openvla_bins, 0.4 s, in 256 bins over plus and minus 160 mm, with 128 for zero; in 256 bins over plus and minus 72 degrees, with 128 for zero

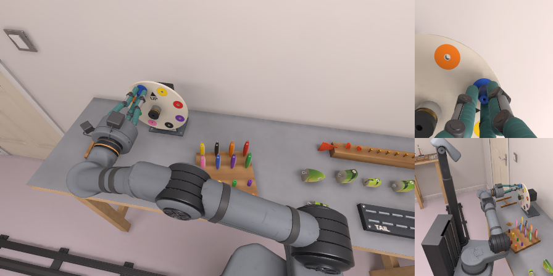R -216 -139 639, 17 -78 60, -64 -55 -53, 15. Base. Camera 669, 0 -61 -79

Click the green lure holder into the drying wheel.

128 128 128 128 128 128 57 128 128 128
